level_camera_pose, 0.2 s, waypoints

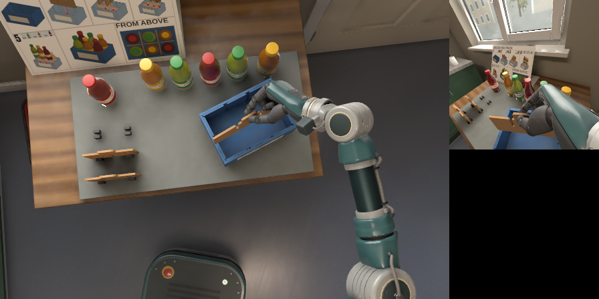R 54 935 178, -65 71 -27, -38 1 93, 0, tips 15 37 124, 17 53 126, 6 44 66, -10 41 59, -21 40 54. Base. Camera 1155, 0 99 11, 100 0 0
R514734295435571473462501593000t500500500i500500500m500500500r500500500l500500500 B500500500

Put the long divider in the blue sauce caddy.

R513734295436573476465499594000t500505499i501495497
